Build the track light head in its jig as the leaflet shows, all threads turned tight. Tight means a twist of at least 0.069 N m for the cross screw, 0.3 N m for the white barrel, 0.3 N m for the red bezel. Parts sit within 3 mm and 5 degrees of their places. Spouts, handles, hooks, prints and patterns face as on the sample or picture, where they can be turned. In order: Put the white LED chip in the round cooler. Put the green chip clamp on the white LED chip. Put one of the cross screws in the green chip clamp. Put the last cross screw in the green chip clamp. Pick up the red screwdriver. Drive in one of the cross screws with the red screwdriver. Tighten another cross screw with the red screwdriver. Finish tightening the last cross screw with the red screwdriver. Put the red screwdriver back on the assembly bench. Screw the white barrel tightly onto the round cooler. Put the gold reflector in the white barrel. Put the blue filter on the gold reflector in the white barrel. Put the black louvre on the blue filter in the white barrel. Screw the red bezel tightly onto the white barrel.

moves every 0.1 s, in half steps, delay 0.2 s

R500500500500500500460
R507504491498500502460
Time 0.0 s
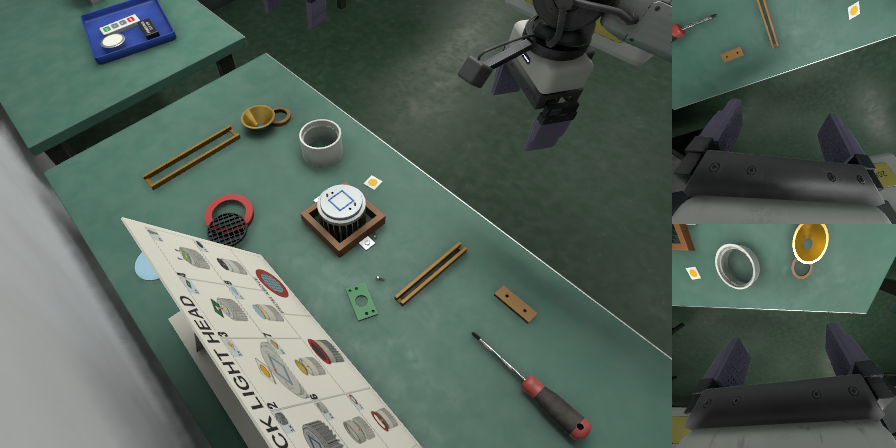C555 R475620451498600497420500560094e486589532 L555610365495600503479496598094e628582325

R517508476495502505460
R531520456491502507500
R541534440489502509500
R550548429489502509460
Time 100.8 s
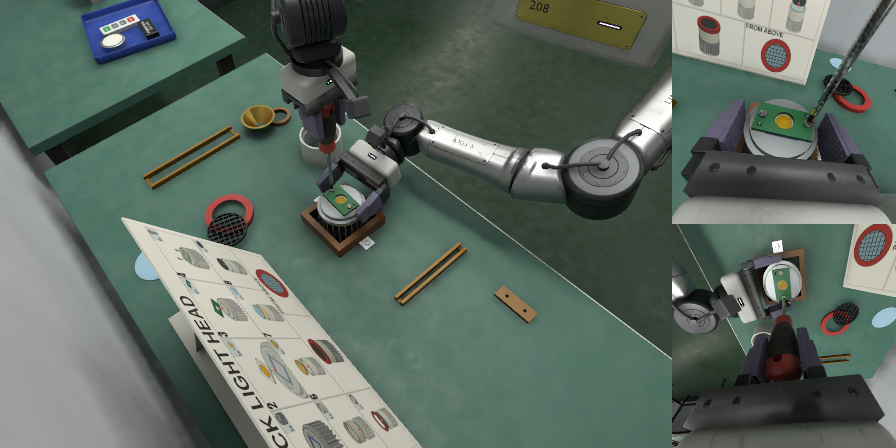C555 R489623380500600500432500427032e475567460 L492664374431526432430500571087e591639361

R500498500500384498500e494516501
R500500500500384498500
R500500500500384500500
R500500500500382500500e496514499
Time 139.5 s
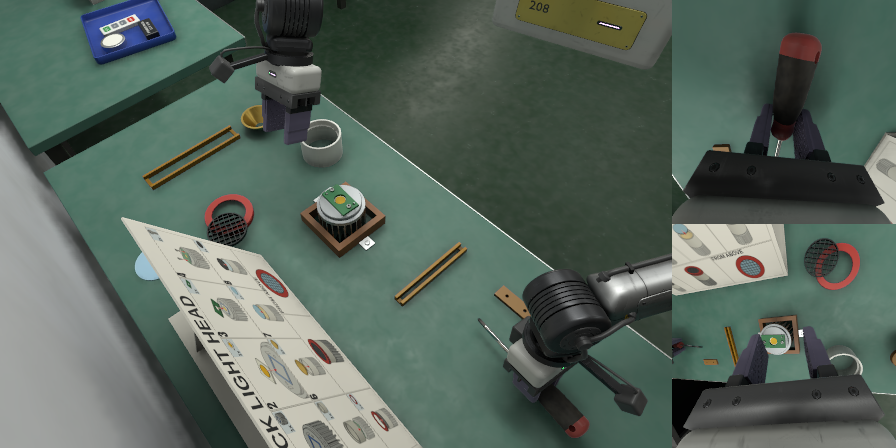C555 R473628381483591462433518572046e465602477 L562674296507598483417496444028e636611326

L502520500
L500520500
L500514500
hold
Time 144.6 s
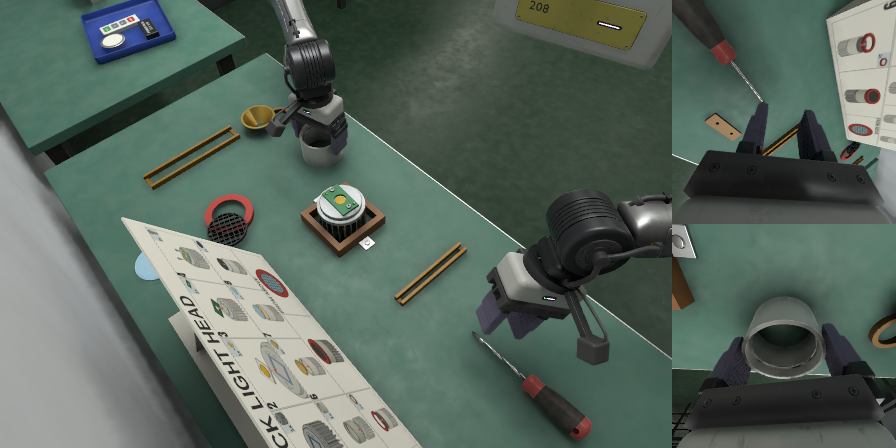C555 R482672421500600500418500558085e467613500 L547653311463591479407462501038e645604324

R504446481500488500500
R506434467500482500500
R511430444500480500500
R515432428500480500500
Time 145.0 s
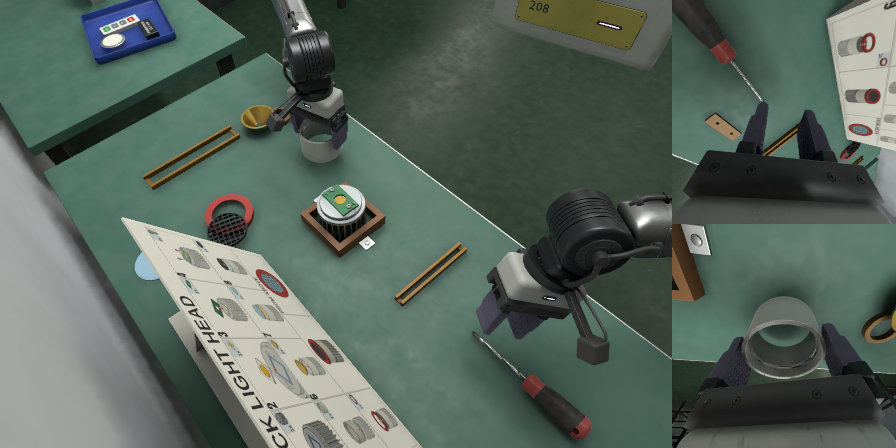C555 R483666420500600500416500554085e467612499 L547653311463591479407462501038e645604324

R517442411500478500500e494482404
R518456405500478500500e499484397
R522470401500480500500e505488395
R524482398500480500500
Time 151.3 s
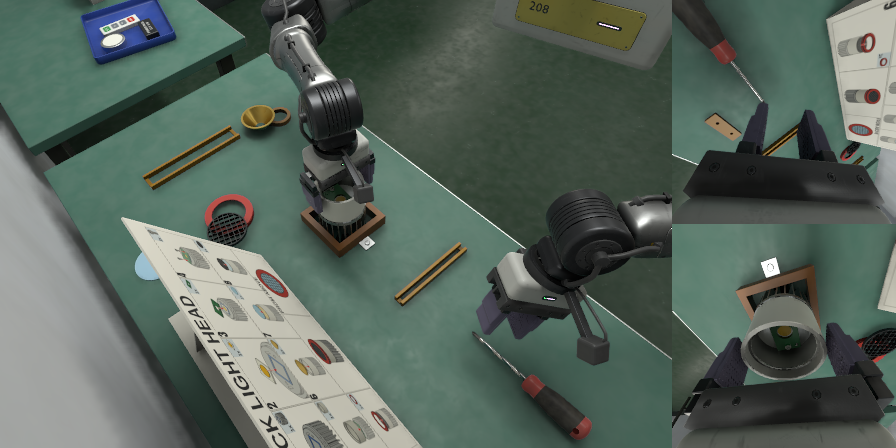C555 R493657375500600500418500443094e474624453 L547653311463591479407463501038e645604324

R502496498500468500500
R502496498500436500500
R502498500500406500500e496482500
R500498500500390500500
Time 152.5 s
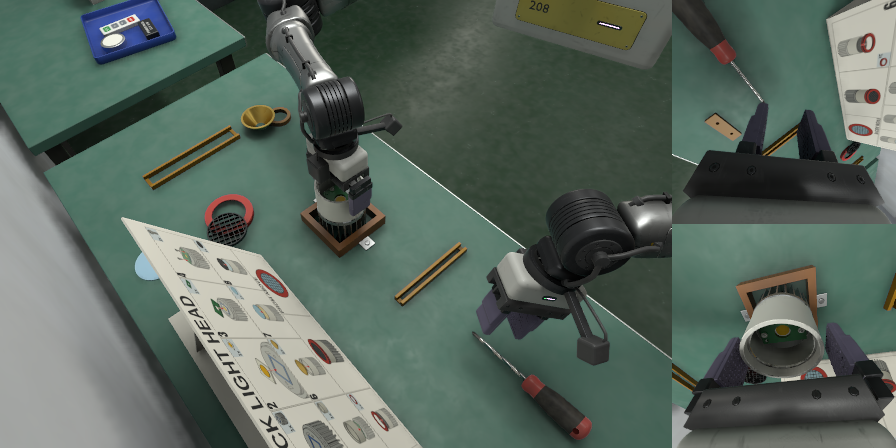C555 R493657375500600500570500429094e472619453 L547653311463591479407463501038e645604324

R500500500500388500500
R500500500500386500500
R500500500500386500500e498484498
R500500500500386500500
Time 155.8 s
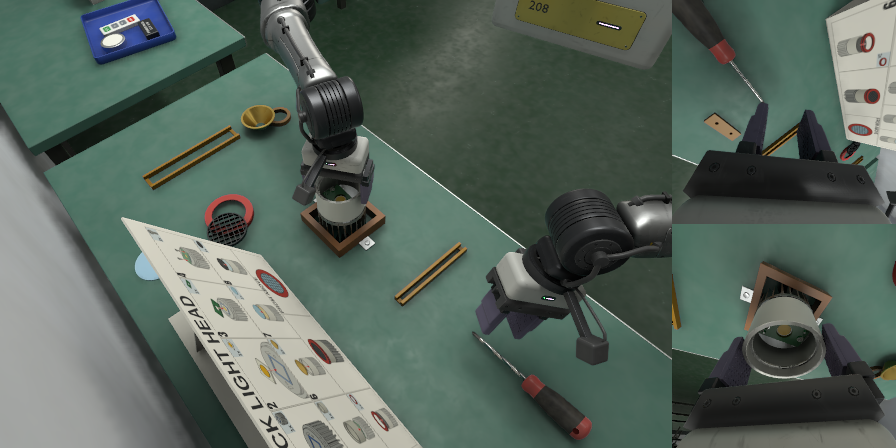C555 R493656375500600500407500537085e471611453 L547653311463591479407462501038e645604324

R504508500500610500500e500506502
R504508500500610500500e500506502
R504508498500608500500e502508498
R506508497500608500500e502508498
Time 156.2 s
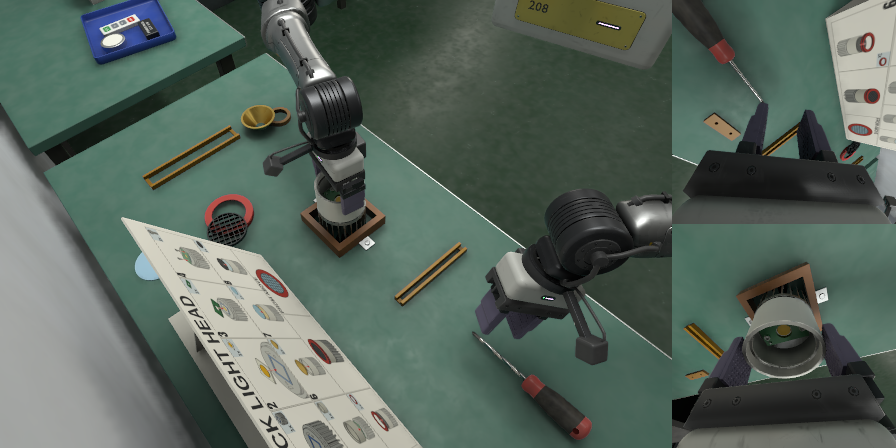C555 R492656375500600500460500592085e471613454 L547653311463591479407462501038e645604324

R506508497500608500500
R504508498500610500500
R504508498500610500500
R503508496498610500500
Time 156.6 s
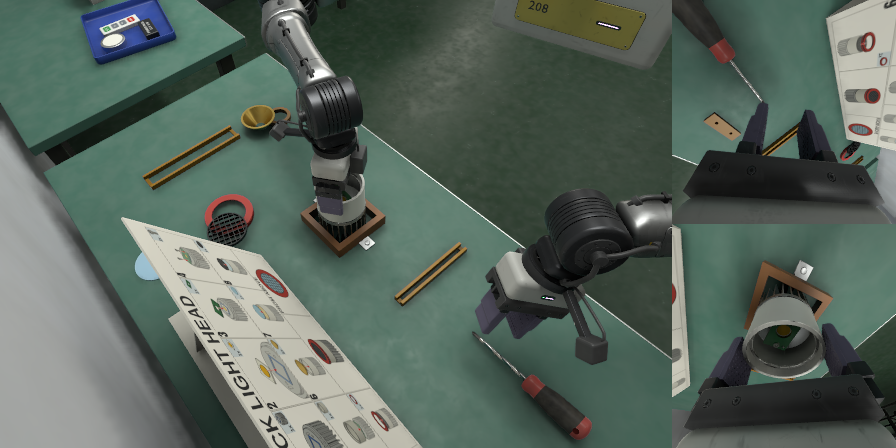C555 R492656375500600500534500594085e471614454 L547653311463591479407462501038e645604324

R503508496498610500500
R503508496500610500500e502510500
R503508496500608500500e502506498
R503508496500608500500e502506498
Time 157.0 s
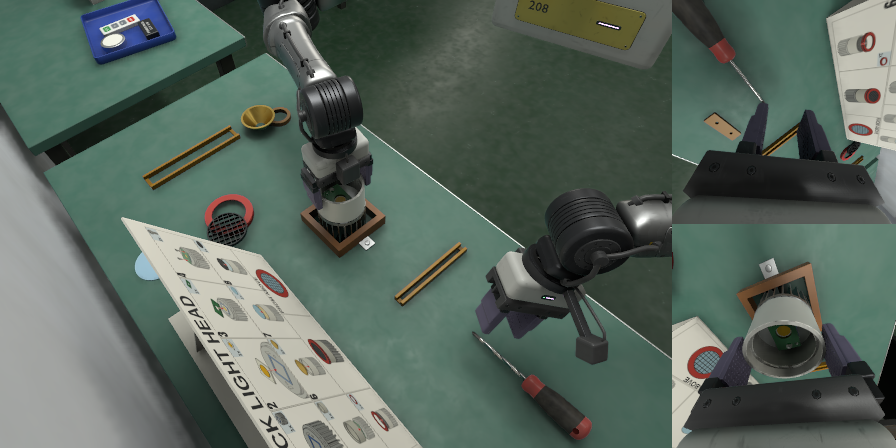C555 R493657375500600500591500542085e472616454 L547653311463591479407462501038e645604324

R501508496498610500500
R501508496498610500500
R501508496500610500500
R501508496500610500500
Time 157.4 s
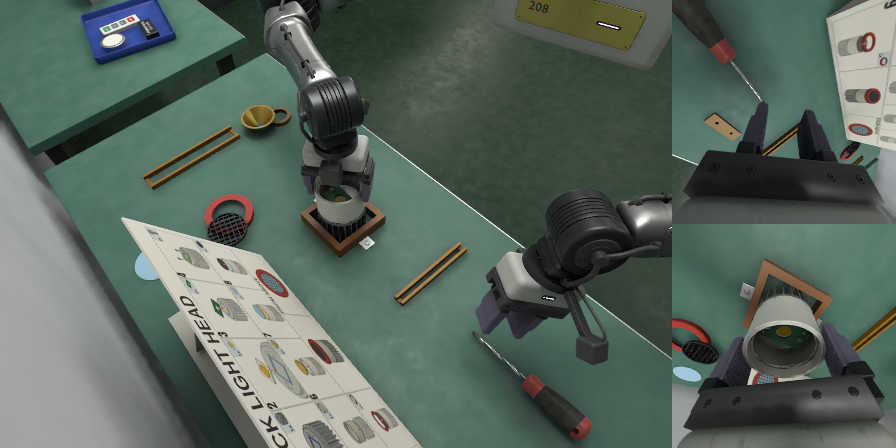C555 R493657375500600501597500477085e472617454 L547653311463591479407462501038e645604324

R500508496500610500500e502508500
R500508498498610500500
R500508498500610500500
R500508498500604500500
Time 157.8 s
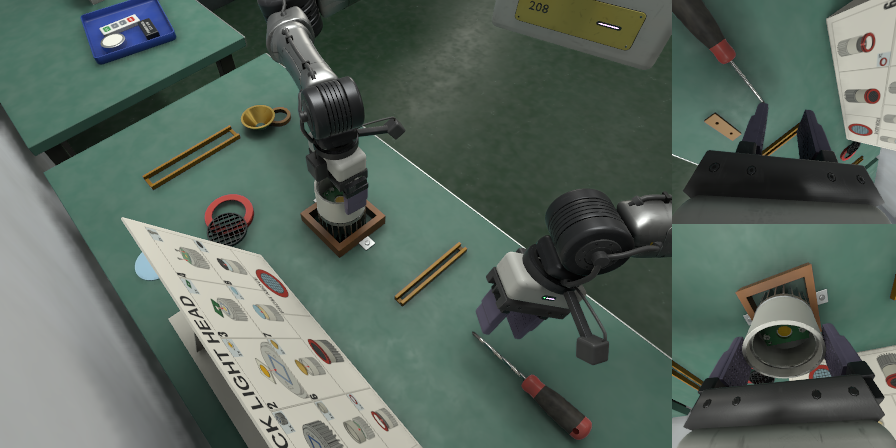C555 R493657375500600500553500415085e473620453 L547653311463591479407462501038e645604324

R500508498500566500500
R498508498500528500500
hold
hold
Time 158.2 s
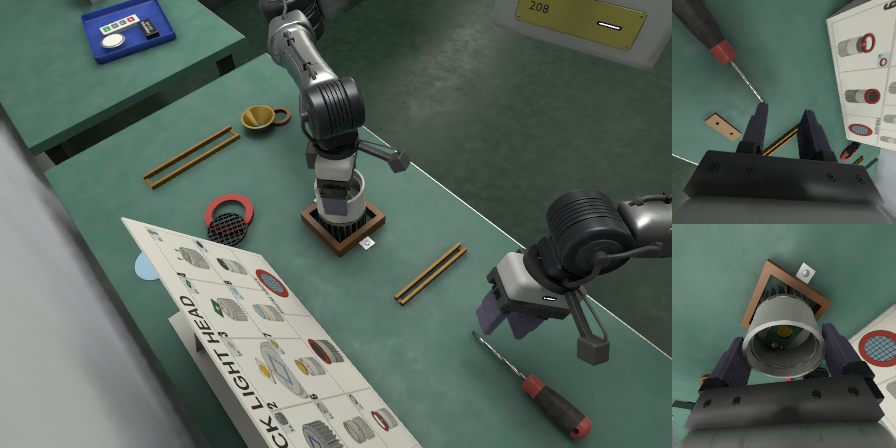C555 R493657375500600500481500402085e473622453 L547653311463591479407462501038e645604324

R498508500500502500510
hold
hold
hold
hold
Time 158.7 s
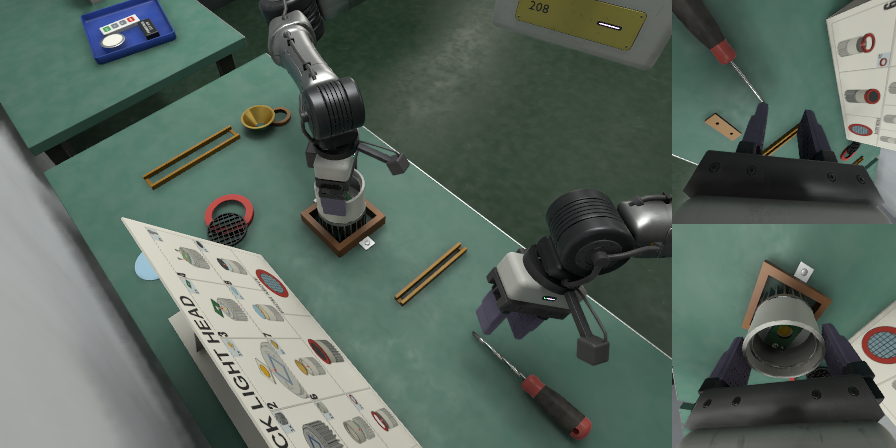C555 R493657375500600500479500402085e473622453 L547653311463591479407462501038e645604324

hold
R500498500500498500500
R500496498500486500500
R500494498500470500500
R500496500500438500500
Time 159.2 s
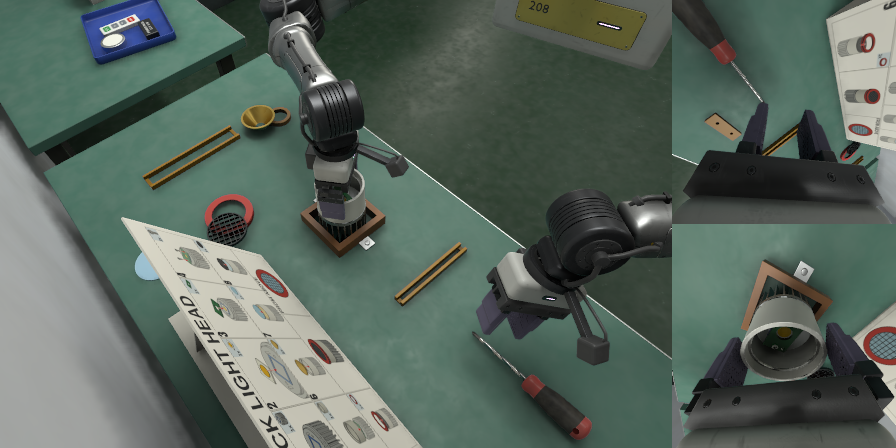C555 R493658375500600500479500402094e473622453 L547653311463591479407462501038e645604324

R500498500500410500500
R500500500500396500500e496484500
R500500500500392500500
R500500500500392500500
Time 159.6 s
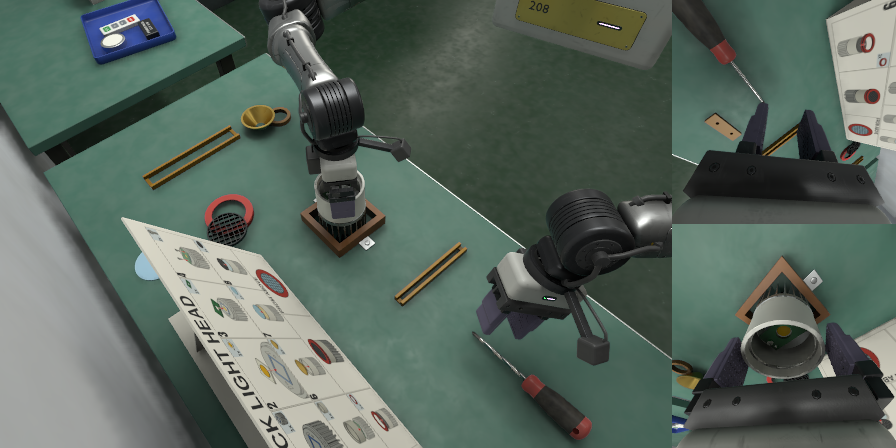C555 R493657375500600500510500400094e473621453 L547653310463591479407462501038e645604324

R500500500500392500500
R500500500500392500500
R500500500500394500500
R500500500500394500500e498484498
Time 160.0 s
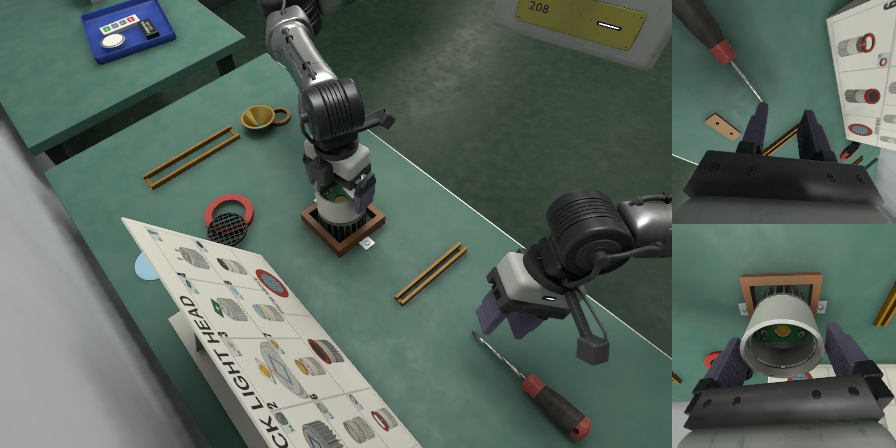C555 R493657375500600500576500434094e472619453 L547653311463591479407462501038e645604324

R500500500500392500500
R498500500500392500500
R500500500500394500500
R500500500500394500500
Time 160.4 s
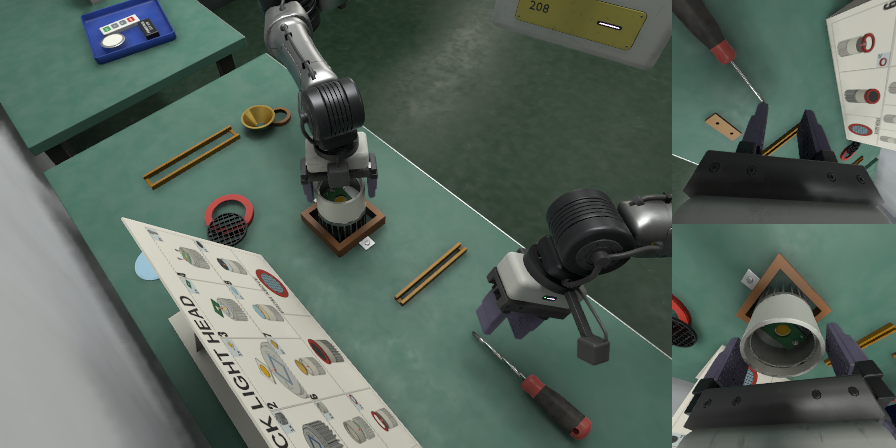C555 R493657375500600500599500514094e472616453 L547653311463591479407462501038e645604324

R500500500500392500500
R500500500500392500500
R500500500500394500500e498488500
R500500500500394500500
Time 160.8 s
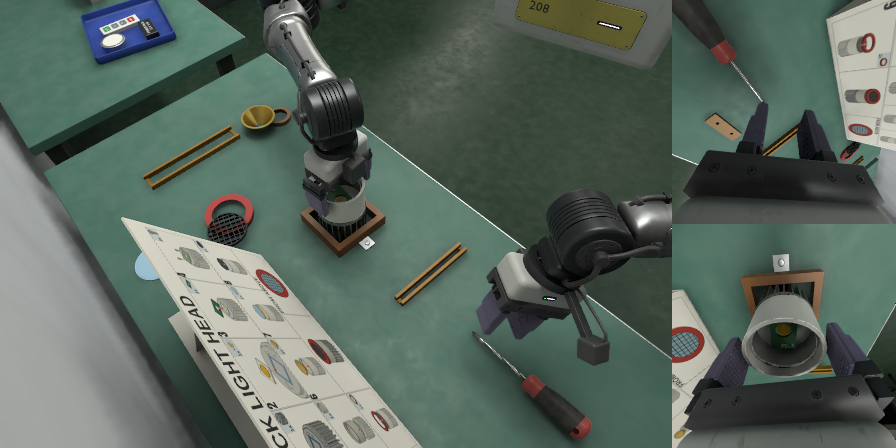C555 R493657375500600500562500579094e472616453 L547653311463591479407463501038e645604324

R500500500500392500500
R500500500500392500500
R502500500500392500500
R500500500500392500500e498492502
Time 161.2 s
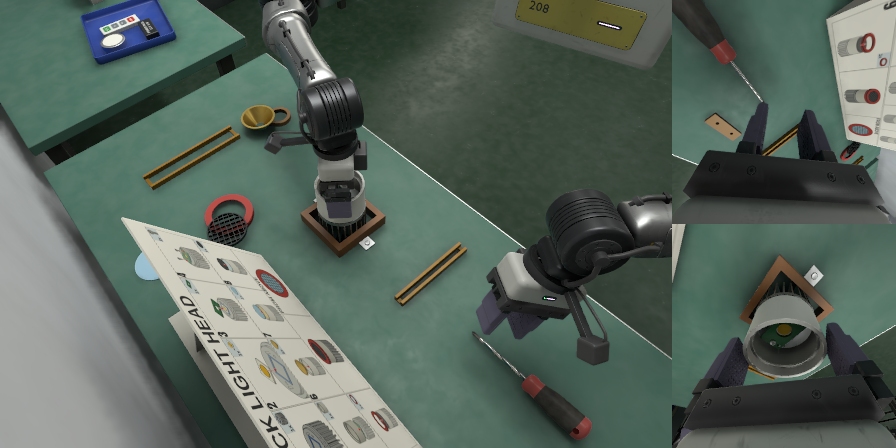C555 R493657375500600500490500600094e471614453 L547653311463591479407462501038e645604324

R500500500500400500500
R500500500500436500500
R500500500500474500500
hold
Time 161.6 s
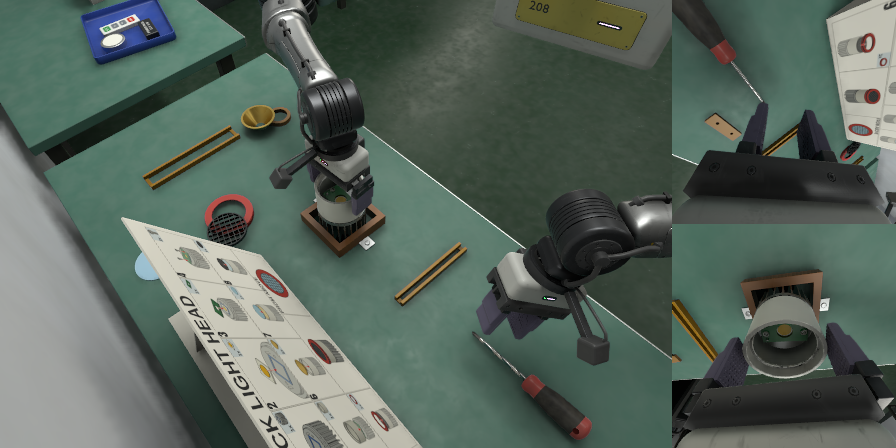C555 R493657375500600500425500566094e471613453 L547653311463591479407462501038e645604324

R500500500500500500460
R500500500500502500460
R500500500500500500460
hold
hold
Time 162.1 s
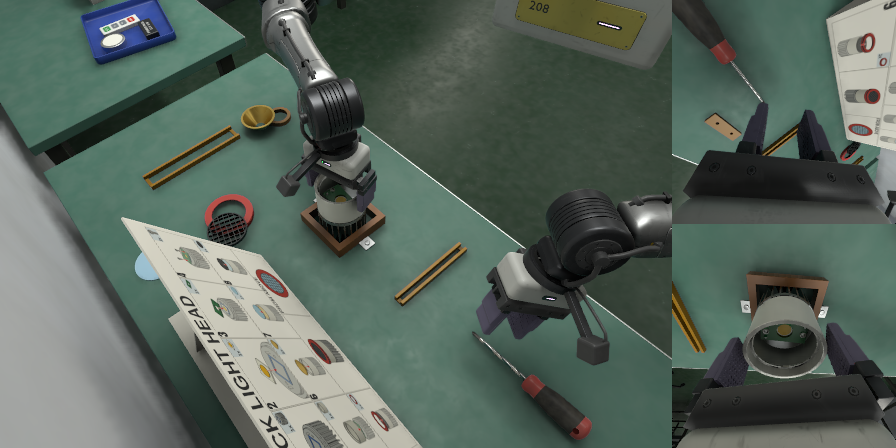C555 R493657375500600500418500557094e471613453 L547653311463591479407462501038e645604324

hold
hold
R500500500500502500460
R502500498498500500460
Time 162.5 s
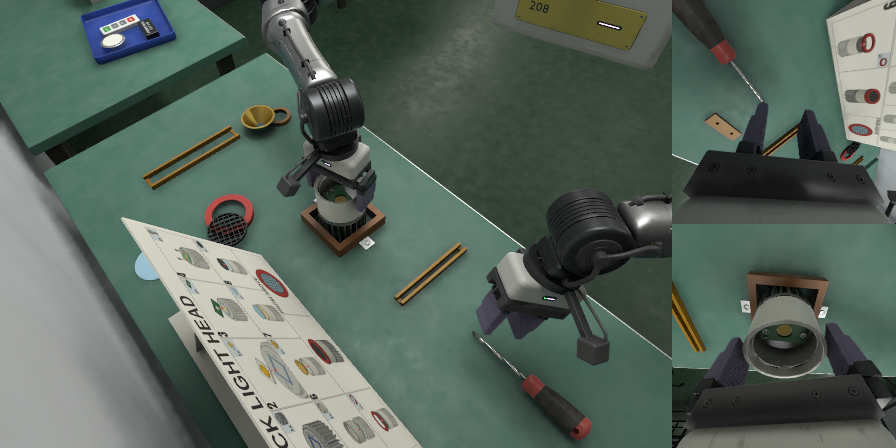C555 R493657375500600500418500557088e471613453 L547653311463591479407462501038e645604324

R502500498500500500490
R502502498500502500490
R502512498498516500490
R502524498498534500500
R502526498500562500500e502508498
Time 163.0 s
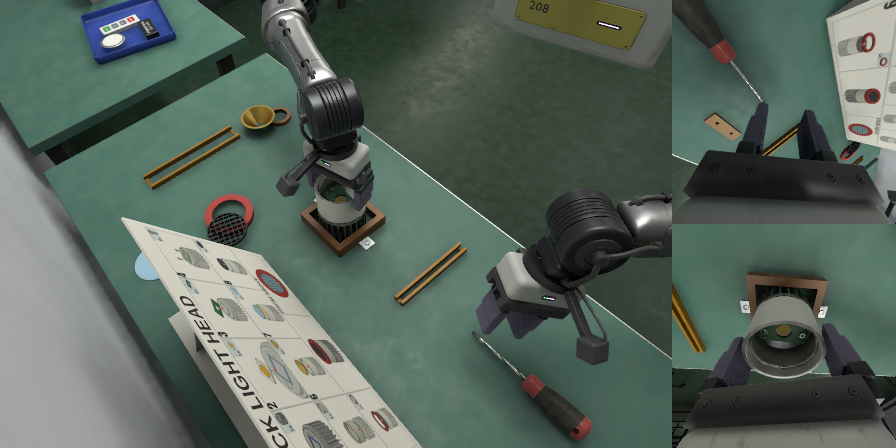C555 R493657375500600501418500558085e471613453 L547653311463591479407462501038e645604324

R502526498500584500500
R502526500500598500500
R502526500500602500500
R502526500500600500500
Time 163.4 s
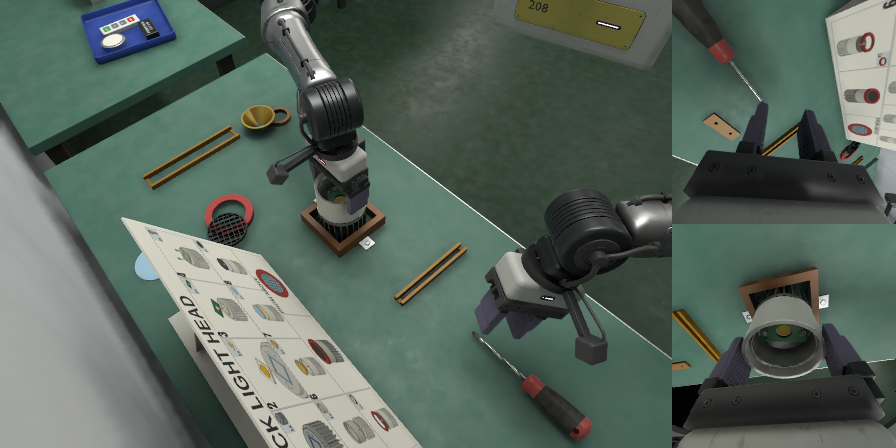C555 R493657375500600500444500583085e471612453 L546653311463591479407462501038e645604324

R502526500500594500500
R502526498500564500500
hold
hold
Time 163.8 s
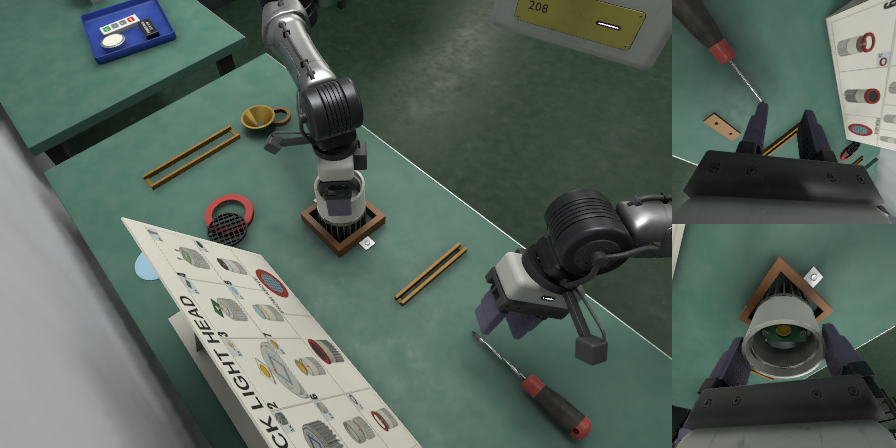C555 R493657375500600500506500600085e472615453 L546653311463591479407462501038e645604324

hold
R502510498500504500500
R502498498500500500500
R502494498
R502494498500496500500
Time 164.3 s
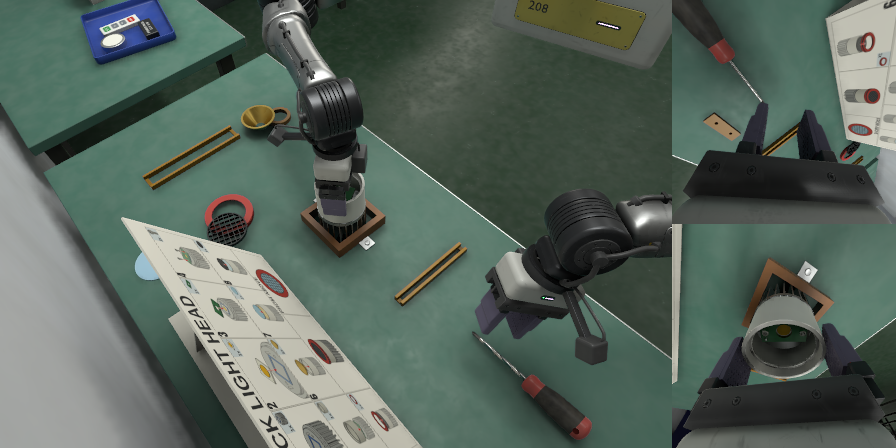C555 R493657375500600500516500599085e472615453 L546653311463591479407462501038e645604324

R502494498498480500500
R502494498498460498500
R502494498500450498500e498486500
R500494496500448498500
